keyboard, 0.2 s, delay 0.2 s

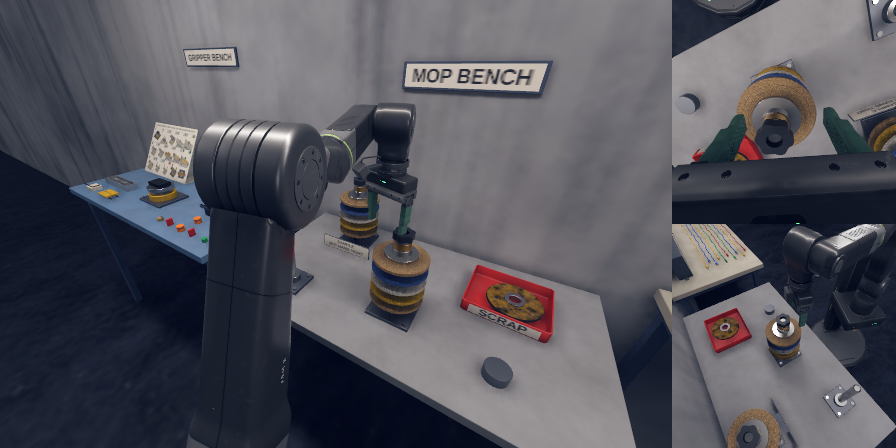R 121 327 584, 0 100 0, -63 0 78, 85. Camera 633, 0 50 87, 100 0 0

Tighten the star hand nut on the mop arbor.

> a13 r1 s4
